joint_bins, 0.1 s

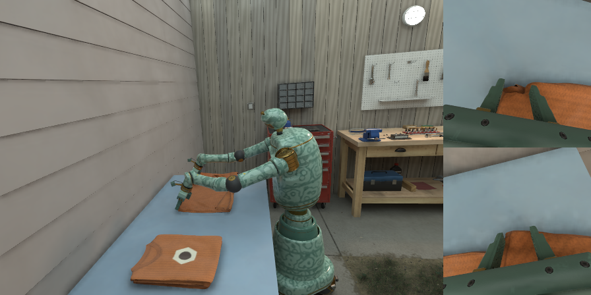R joints 77 8 -38 41 46 -73 40, 792 -194 28, 59 0 -81, 1 -100 1, 45. L joints 84 21 -67 53 74 -79 53, 753 219 27, 47 1 -88, 0 -100 -1, 45. Torso joints 229. Base. Camera 269 1466 723, 14 -96 -25, -99 -13 -7

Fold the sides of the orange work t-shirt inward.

128 128 128 128 128 129 128 105 127 129 128 130 128 128 129 104 128 128 128 128
